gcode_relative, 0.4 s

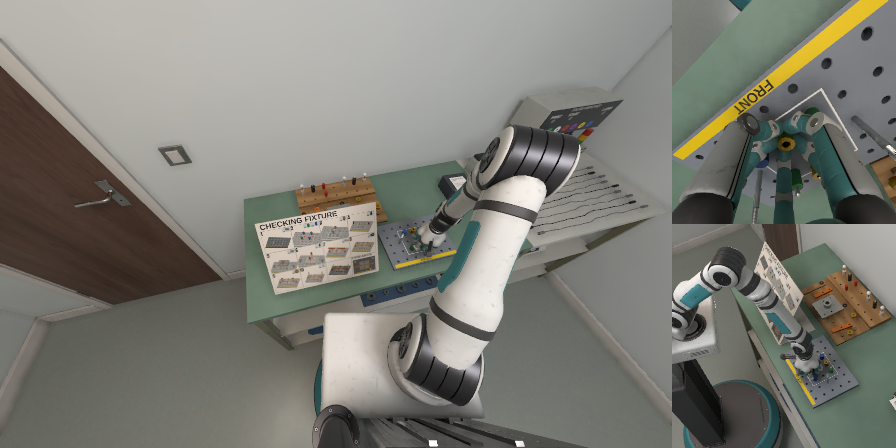R 503 -179 31, 9 4 -100, 97 24 9, 13, tips 0 -14 144, 14 -7 144, 8 14 145, -8 11 144, -12 -4 143. Base. Camera 11 187 861, 59 0 -81, 0 -100 0

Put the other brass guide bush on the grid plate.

G91 G1 X2.3 Y-1.0 Z18.9 A0.1 B0.1 C0.0 S11.9
